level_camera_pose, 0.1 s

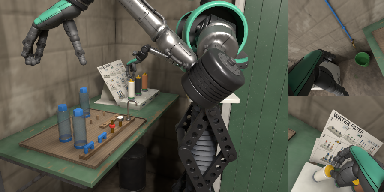R -87 333 1509, -4 100 -2, -83 -2 56, 9, tips 16 33 124, 24 59 126, 6 56 124, -10 43 56, -22 42 51. L -203 80 536, 0 100 0, 100 0 -8, 96, tips 15 12 123, 21 -106 124, 4 -106 125, -13 -107 122, -28 -104 102. Base. Camera 542, 0 30 95, 100 -1 0
R478583627496600498417498556009t500500500i500500500m500500500r500500500l500500500 L449520384500600500600500492096t500500500i500500500m500500500r500500500l500500500 B500500500

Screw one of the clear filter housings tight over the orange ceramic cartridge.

R470578620496600498419498559033t500486500i500514500m500516501r501498504l500498504
